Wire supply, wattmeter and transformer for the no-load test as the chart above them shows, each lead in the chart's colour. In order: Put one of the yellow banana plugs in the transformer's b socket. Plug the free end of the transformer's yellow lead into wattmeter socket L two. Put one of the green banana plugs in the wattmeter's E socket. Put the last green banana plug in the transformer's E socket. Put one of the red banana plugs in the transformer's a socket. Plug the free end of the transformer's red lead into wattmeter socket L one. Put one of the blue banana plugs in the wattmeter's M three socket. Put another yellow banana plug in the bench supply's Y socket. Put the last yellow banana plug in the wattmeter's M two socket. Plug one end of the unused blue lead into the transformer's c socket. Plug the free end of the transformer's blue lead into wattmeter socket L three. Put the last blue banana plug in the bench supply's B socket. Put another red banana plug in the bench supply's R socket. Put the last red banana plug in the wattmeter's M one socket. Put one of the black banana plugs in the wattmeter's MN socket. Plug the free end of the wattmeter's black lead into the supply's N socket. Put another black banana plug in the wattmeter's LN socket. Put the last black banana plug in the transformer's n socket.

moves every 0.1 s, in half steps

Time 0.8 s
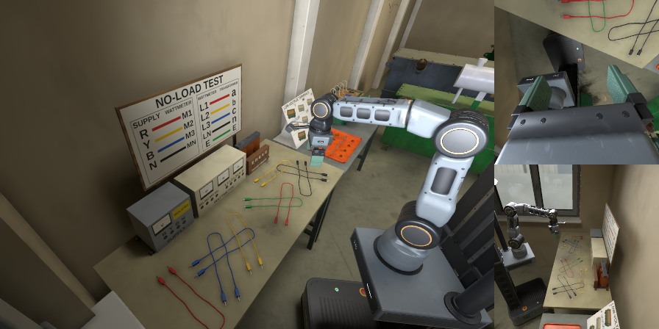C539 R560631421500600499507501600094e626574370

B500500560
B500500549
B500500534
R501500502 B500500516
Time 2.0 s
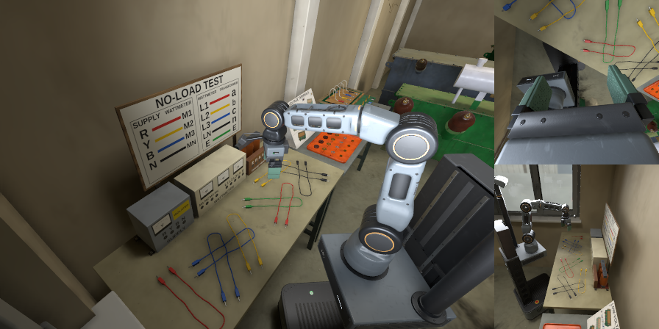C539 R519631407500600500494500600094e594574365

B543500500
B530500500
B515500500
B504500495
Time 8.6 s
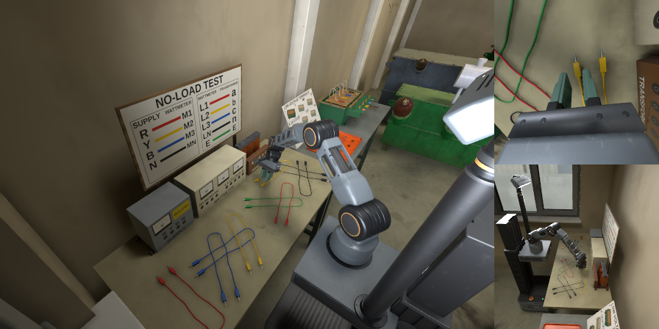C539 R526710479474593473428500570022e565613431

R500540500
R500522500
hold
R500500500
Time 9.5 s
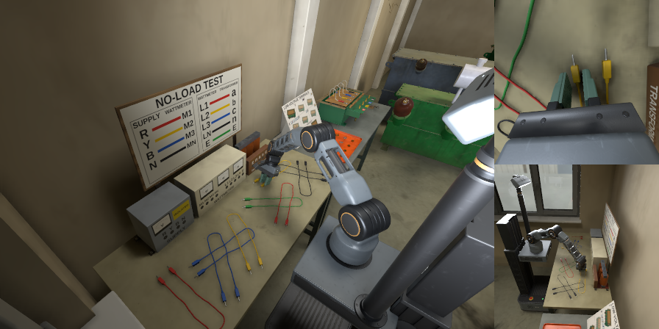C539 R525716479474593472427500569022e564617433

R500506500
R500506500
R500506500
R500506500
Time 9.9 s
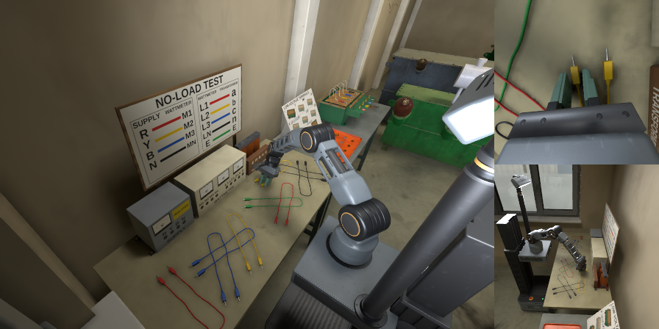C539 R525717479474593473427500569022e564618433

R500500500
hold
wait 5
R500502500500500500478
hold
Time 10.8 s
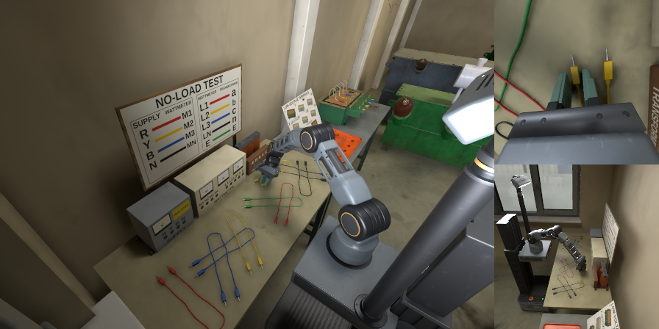C539 R525717479474593473427500569021e564618433

hold
hold
hold
hold
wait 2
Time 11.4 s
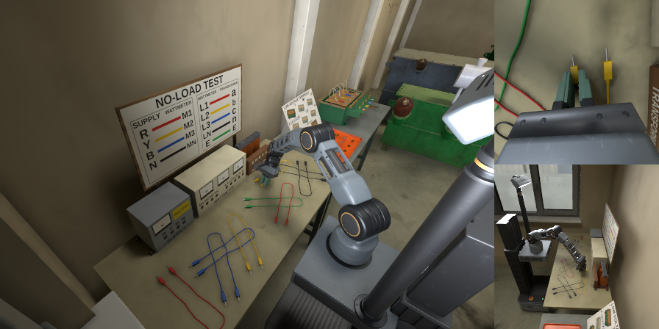C539 R525717479474593473427500569011e564618433

R500476500
R501448501500502500500
R504422507500510500500
R508416515500522500500
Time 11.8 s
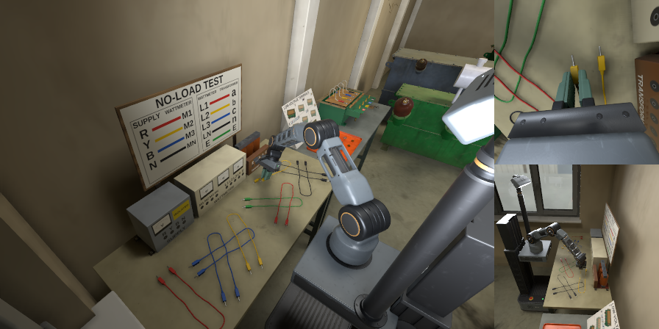C539 R526705480473593474431500572011e566612431

R513438527500538500500
R518466536500554500500
R522488543500566500500
R524494547500570500500
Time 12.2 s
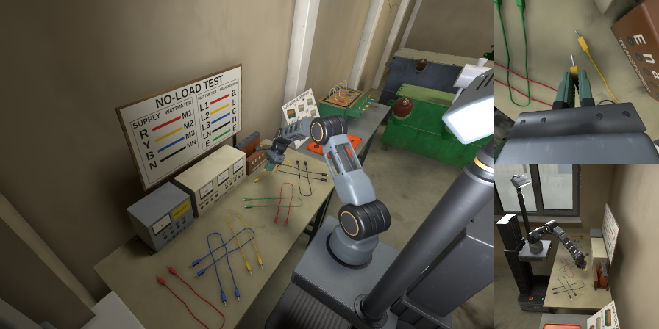C539 R530699488465593487466500594011e571606429

R527498547500570500500
R527498547500570500500
R527498547503570500500
R527496547503570500500
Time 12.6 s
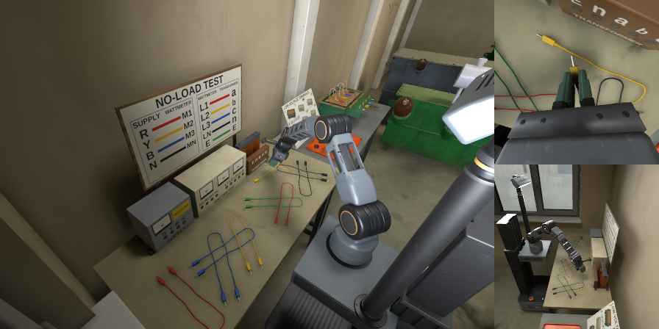C539 R536698498463593507517500598011e574605429

R527500547500568500500
R524506547500566500500
R504524548500552500500
R487540546501536501500
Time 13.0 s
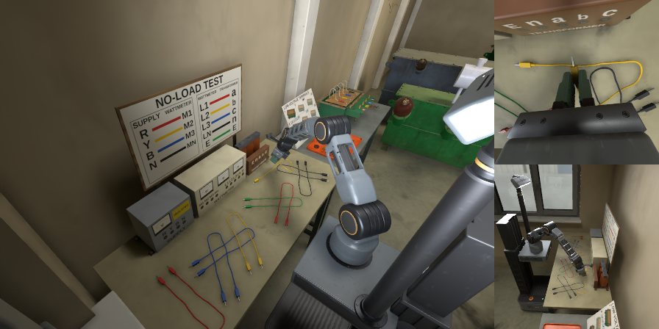C539 R539701509469593521557501582011e574607430

R480542533500520500500
R482530519
R489516509
R494508503
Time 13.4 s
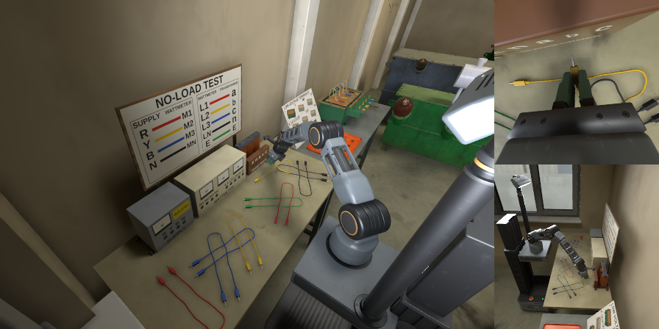C539 R536707513470593523562500579011e572614434

hold
R497500500
hold
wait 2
R500500503
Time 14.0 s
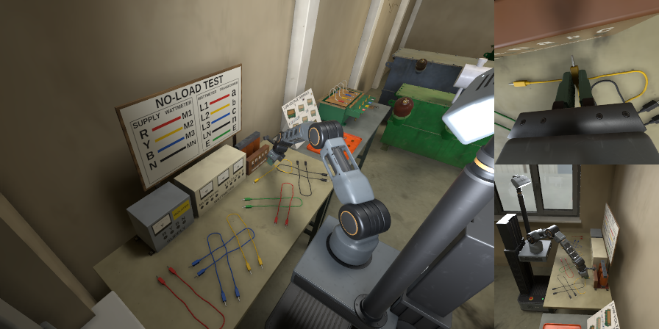C539 R535707513470593523561500579011e571615434

R499498507
R499498510
R497498509
R496498510
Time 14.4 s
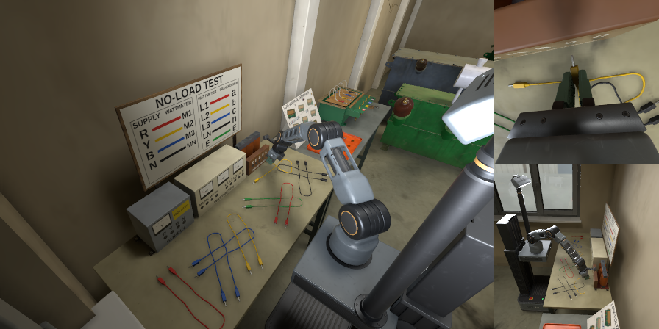C539 R535707514470593523561500579011e571616435

R496496510
R495498509
R492500509
R492500509
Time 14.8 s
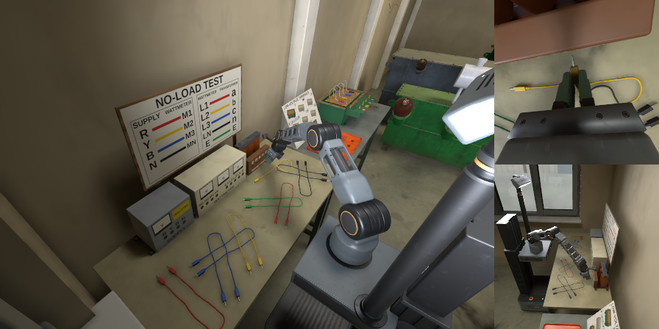C539 R534707516470593523562500579011e571618436

R493498507
R492500506
R490500507
R492500506
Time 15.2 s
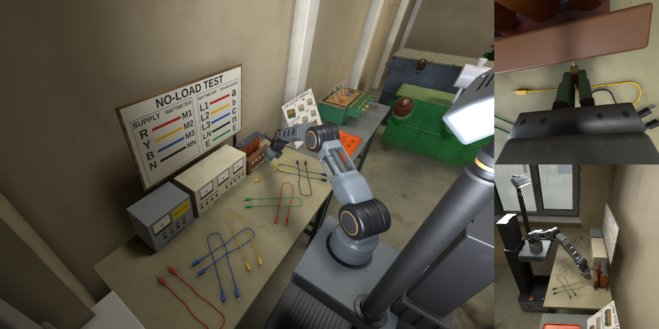C539 R532706518470593523562500579011e570620437

hold
hold
R492500506
R488500510
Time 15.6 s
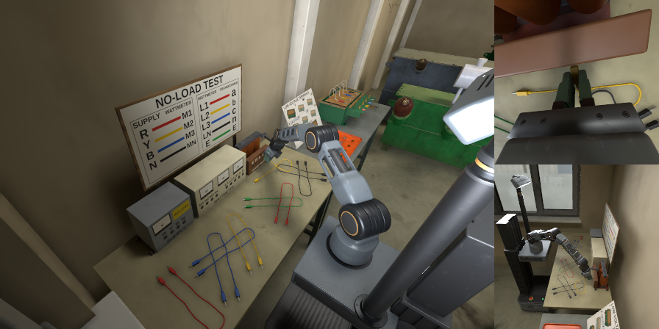C539 R531706519471593522562500579011e570620437

R486500512
R485502510
R481502515
R479502516
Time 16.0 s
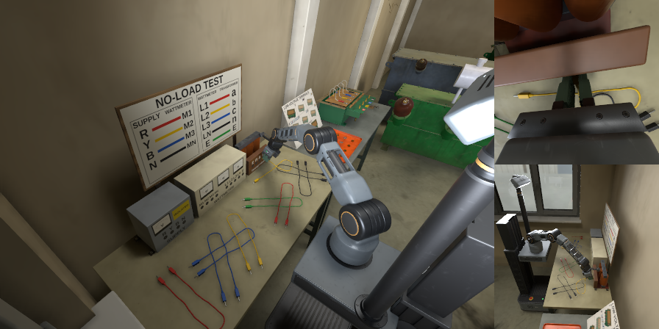C539 R530706520471593521561501579011e569623438

hold
R485502513
hold
R483502512
R485500510
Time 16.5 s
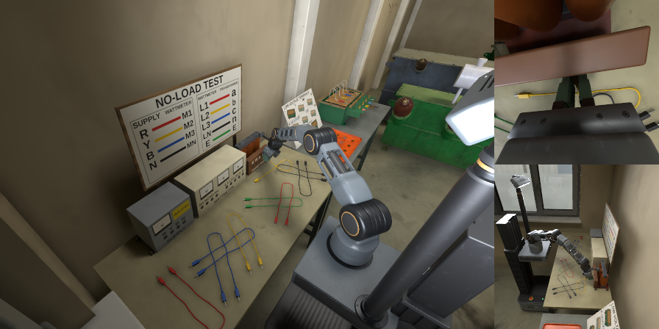C539 R530706520471593521561501579011e569624438

R493500504
R501500499506502503511
R504500498
R503498500501500501500
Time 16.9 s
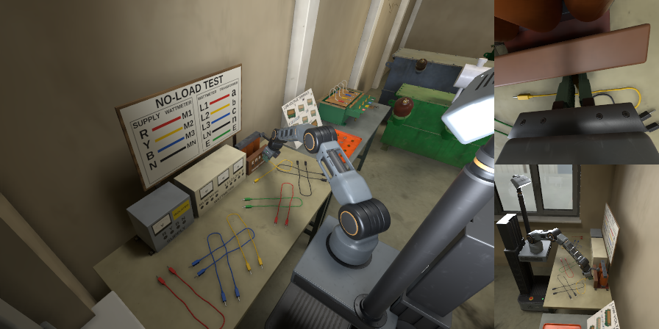C539 R530706520471593523562500578012e569621437

R501498499
hold
R501500501
R503496500
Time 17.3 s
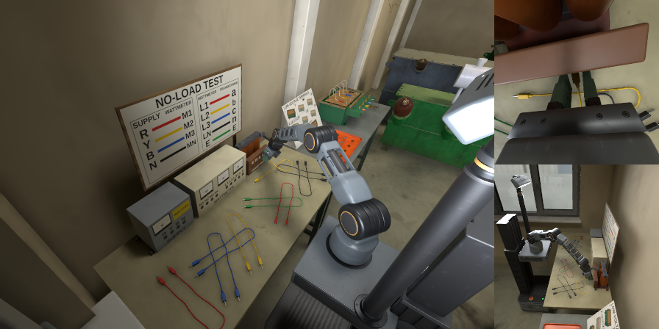C539 R530706520471593523562500579022e569621437

R510478493
R518456484500498500500
R519448471500488500500
R516456460500476500500
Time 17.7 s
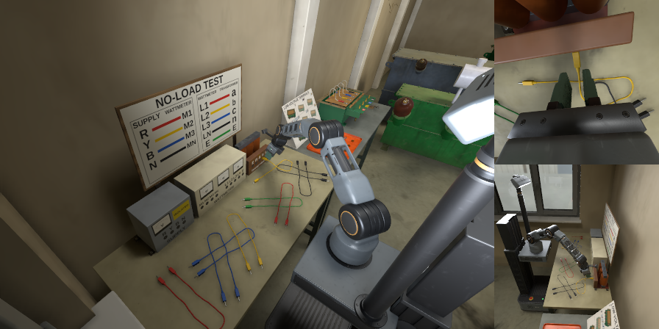C539 R534698515469593522557500582022e571614434

R499476452499456499500
R482494450499440499500
R472506448499432499500
R472506448500430500500
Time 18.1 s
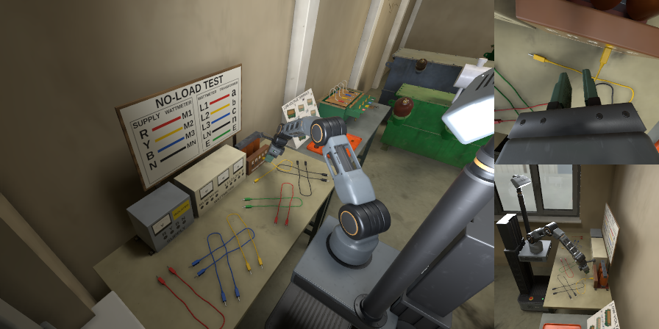C539 R530696504463593507517499599022e572609431

R470506447499428501500
R470506447497428500500
R472508448499430499500
R474510448500432500500
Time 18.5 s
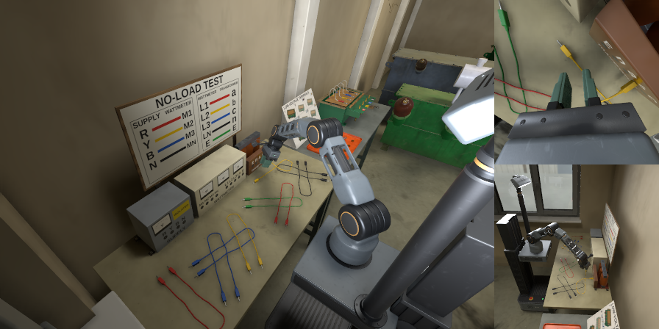C539 R524698493465593487465500594022e569610431

R476518453500436500500
R480524460500446500500
R487528473500464500500
R494526486500480500500
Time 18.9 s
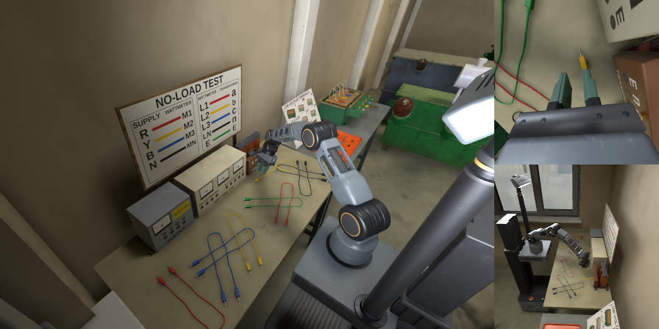C539 R520703486471593476436500576022e565613431

R498518496
R500510497499498499500
hold
R500500500500500500500
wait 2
